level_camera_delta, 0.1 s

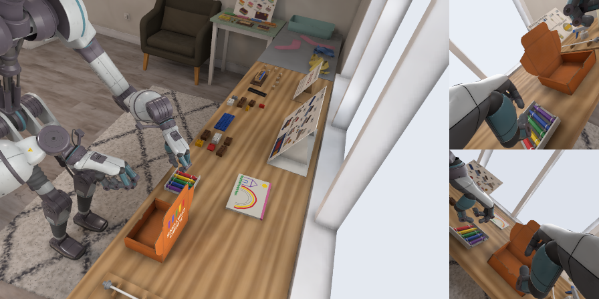R -248 750 615, 30 95 -10, 94 -31 -13, 13, tips 24 35 133, 26 82 135, 9 54 92. L -86 829 810, 13 98 -14, -70 19 69, 5, tips 24 -40 133, 26 -77 135, 8 -54 93. Base. Camera 916, 8 66 75, 99 -12 0

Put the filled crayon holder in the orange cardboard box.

R500500499500500500501t500500500i500500500m500500500 L500504500495466499499t500500500i500500500m500500500 B500500500
